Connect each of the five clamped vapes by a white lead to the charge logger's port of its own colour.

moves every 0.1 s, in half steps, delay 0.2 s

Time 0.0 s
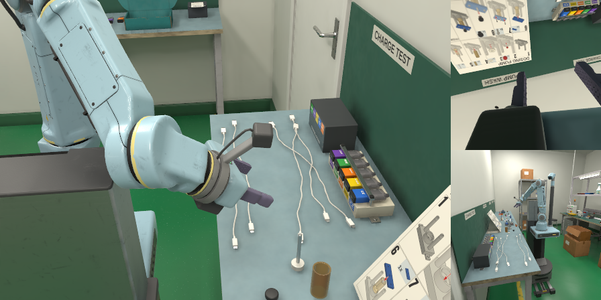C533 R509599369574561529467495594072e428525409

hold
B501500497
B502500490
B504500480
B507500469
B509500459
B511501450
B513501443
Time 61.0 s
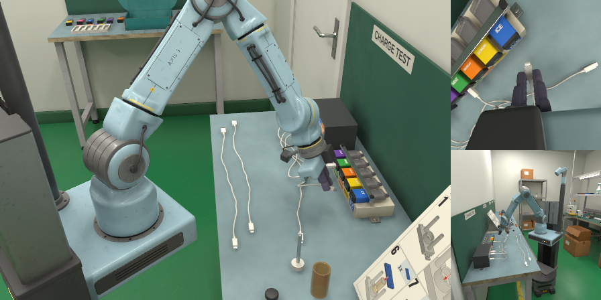C533 R556665461542589482460500408011e489552482

R513514526500460500500
R516518523500462500500
R516520521500466500500
R514516515502474499500
R508508508502484499500
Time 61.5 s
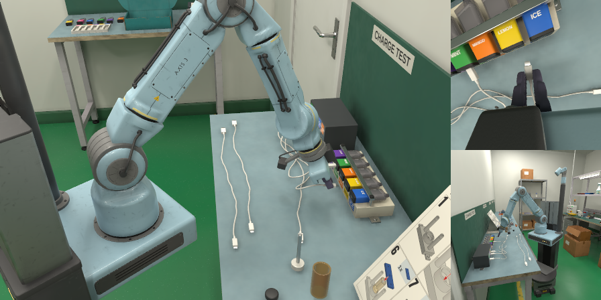C533 R559669467545589497496499400011e497551463

R505504503500492500500
hold
hold
hold
hold
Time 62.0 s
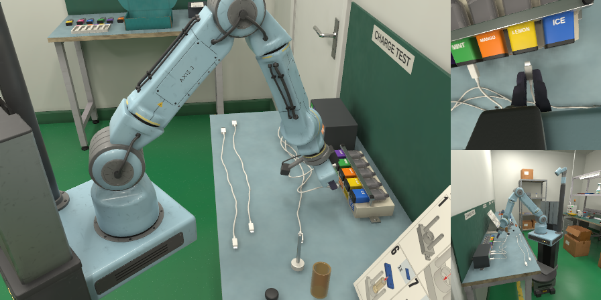C533 R560671469545589503506500400011e499552459

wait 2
R506498500
R514498498
R516500500501498502500
R516500500
R516500500
R517500502
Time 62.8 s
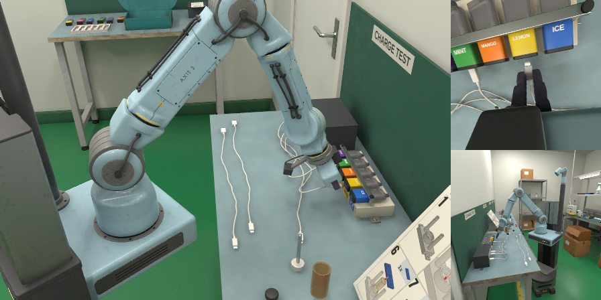C533 R563670469545589503507500400011e500553460

R521500501
R521502501
R517502502501500496500
hold
R508500500
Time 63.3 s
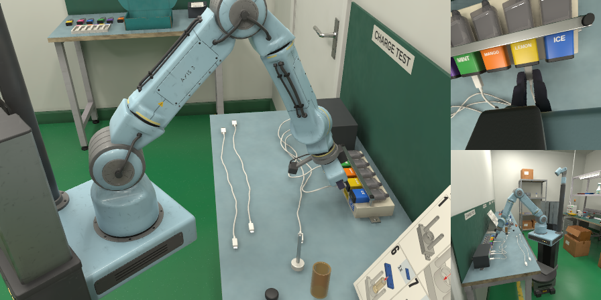C533 R565670469544590503507500400011e501554462

R502500499
R498500501
R496500499
hold
hold
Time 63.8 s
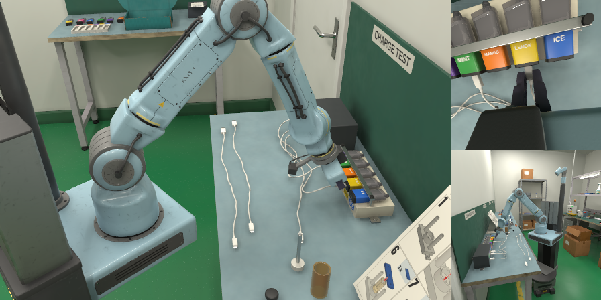C533 R565670469545589504507501400011e501554460

R500500500
hold
hold
hold
R500500500500500500510
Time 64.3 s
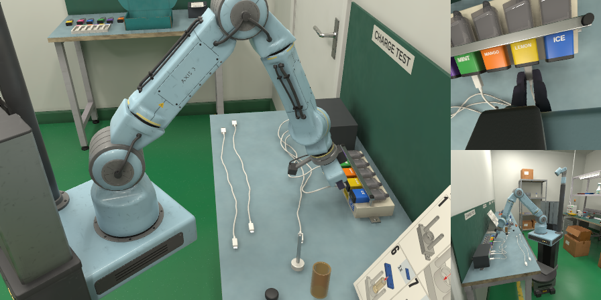C533 R565670469545589504507501400011e501554460

R500500500500500500506
hold
hold
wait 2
R489488499
R481476499500502500504
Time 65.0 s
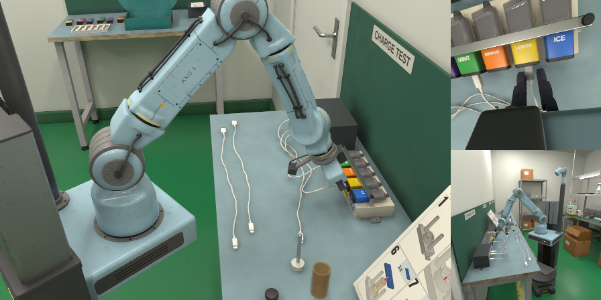C533 R565670469545589504507501400017e501554460

R480472495500512500500
R482476492501524502500
R481478489501532502500
R478478485500536500500
R477480483500538500500
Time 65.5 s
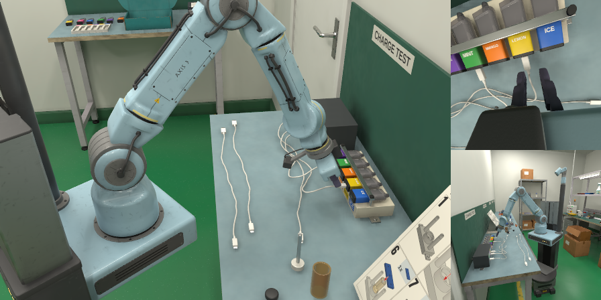C533 R560664467545589497491501400021e492549469

R479482483500538500500
R480484480500538500500
R480488478501538502500
R478492477501540502500
R477496475500540500500
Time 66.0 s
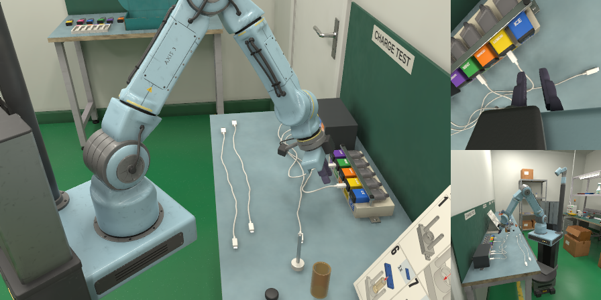C533 R554659462541590482457501410021e482551489

R478498473498538501500
R480502470501538502500
R480506470500538500500
R479508468500538500500
R480510470501538502500
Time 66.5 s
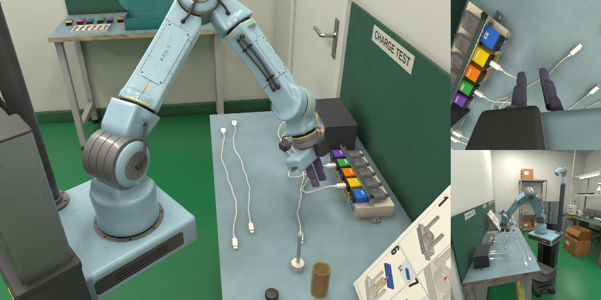C533 R549659455532590470430501429021e479560504

R482512470501538502500
R482514472500538500500
R481514474500538500500
R483516473501538502500
R483518473501538502500
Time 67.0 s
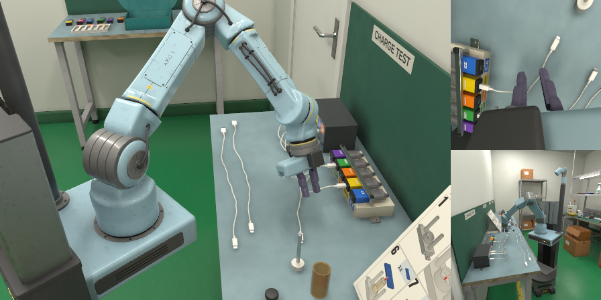C533 R543662447518590460408501461021e482572512

R483520475500538500500
R483520475500538500500
R485522475500538500500
R488522478501534502500
R490518486501526502500
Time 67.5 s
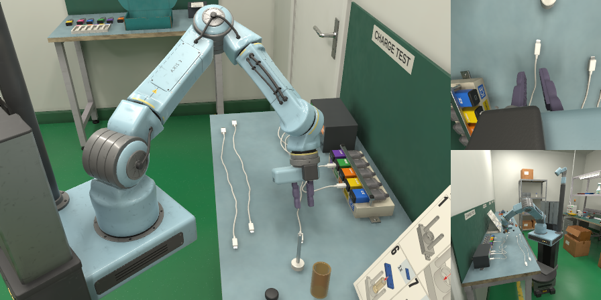C533 R539667440504590457400501493021e488583516

R493512489500516500500
R497504497500508500500
hold
R500500500
hold
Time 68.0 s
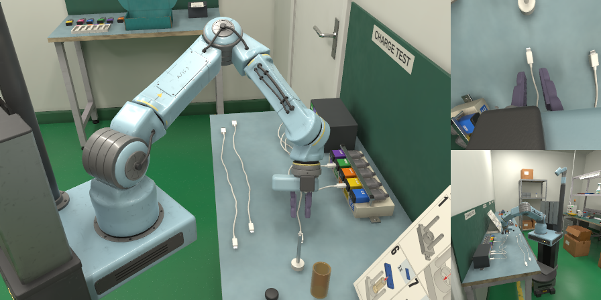C533 R537670437495590457401500510021e491588516

hold
R500512494
R501526487
R499538482500502500500e523528494
R498542478
R497536482
R499522488
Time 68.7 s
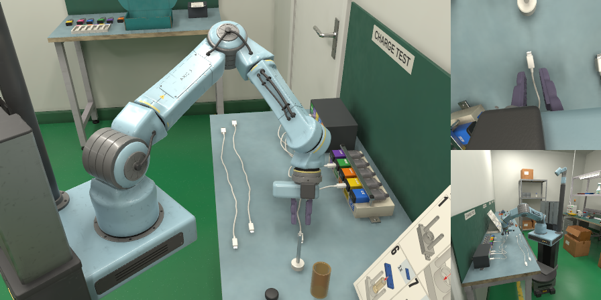C533 R537677434495590457401500511021e496593514

R499510496
hold
hold
R500500500500500500479
hold
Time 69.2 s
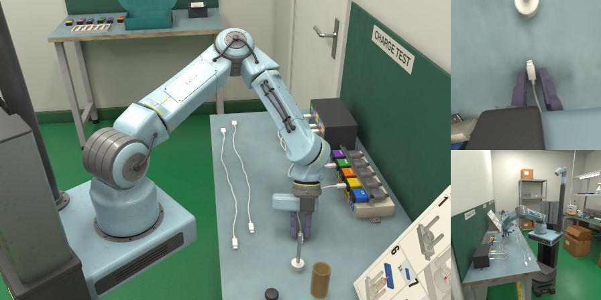C533 R537680432495590457401500511021e498594513

hold
hold
hold
hold
hold
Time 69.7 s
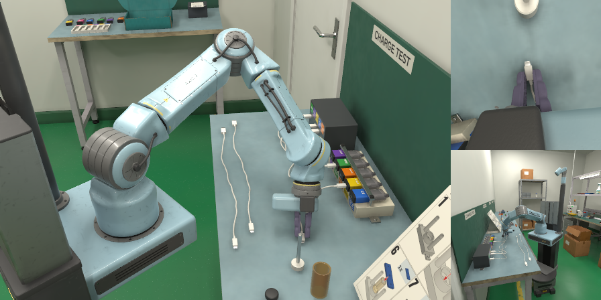C533 R537681432495590457401500511011e498594513

hold
R501488502
R501474502500496500500
R501468504500484500500
R502470506500472500500
R503470510500466500500
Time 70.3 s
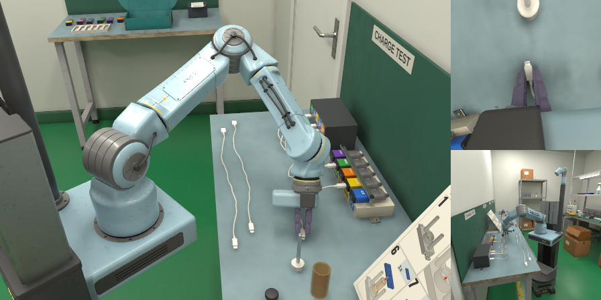C533 R537675433499590457400500503011e496590513

R503468510500462500500
R505470511498462501500
R505474511498462501500
R508480514500462500500
R510482514500464500500
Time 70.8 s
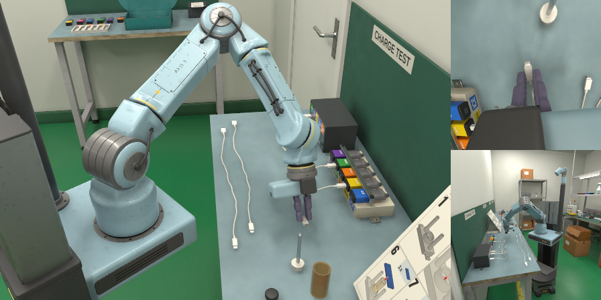C533 R538668436512590458404499471011e489574508

R515484517500464500500
R518486520500462500500
R522488521500462500500
R523492525500462500500
R527496526502462499500
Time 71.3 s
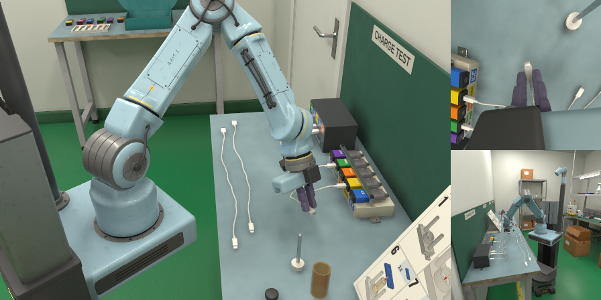C533 R542664440526590465420499440011e486560498

R527498526502462499500
R528500528500462500500
R528502528499462498500
R527504526500462500500
R526506522500464500500
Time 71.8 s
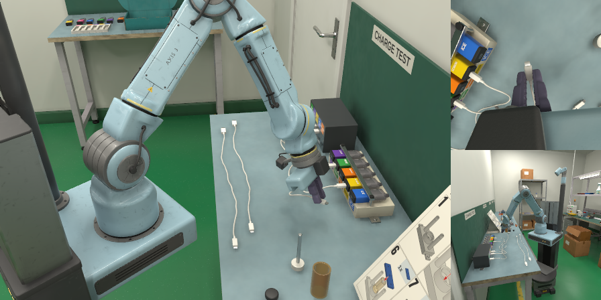C533 R550664448537590476446500416011e488551481

R524510523500462500500
R524510521500462500500
R524512521502462499500
R524514521500462500500
R522518515500464500500
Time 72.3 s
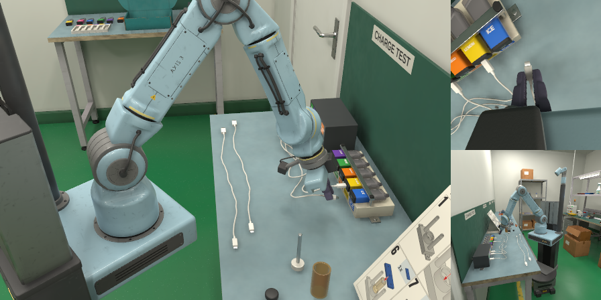C533 R556667454542590491479500402011e494549462

R519520516500466500500
R513514509502476499500
R508508506502484499500
R503504503500492500500
hold
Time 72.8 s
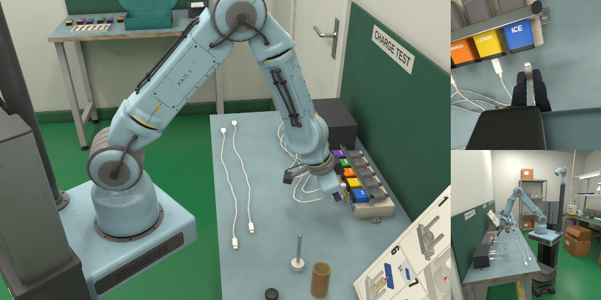C533 R561671457543590503506500400011e500552449

hold
hold
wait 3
R508500500
R516500500500498500500
R518500499
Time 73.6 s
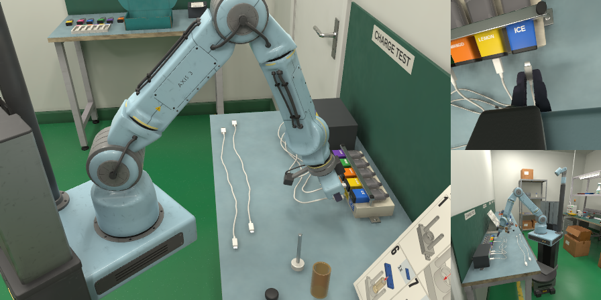C533 R562671457543590503506500400011e501552450

R518498499
R517498502
R517500502
R521500501
R523500500
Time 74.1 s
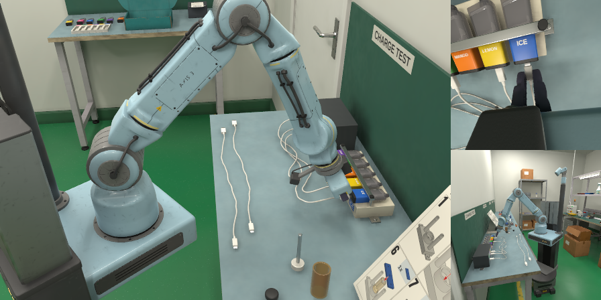C533 R565670457542591503507500400011e502553452

hold
hold
R510502499
R504502499
R499500498
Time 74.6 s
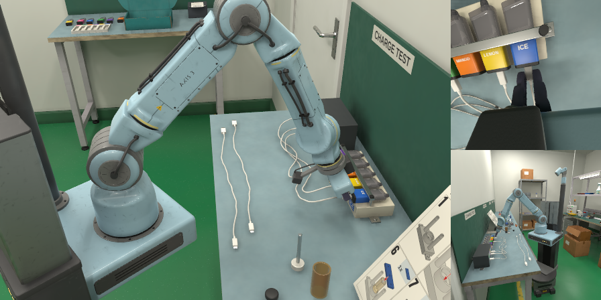C533 R566670457542591503507500400011e502554452

R496500499
hold
hold
R500500500
hold
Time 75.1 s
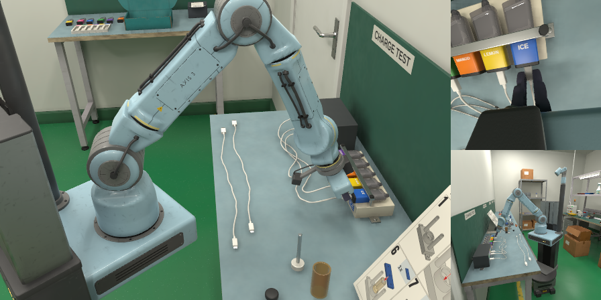C533 R566671457544590503507500400011e502554451

hold
hold
R500500500500500500510
R500500500500500500506
hold
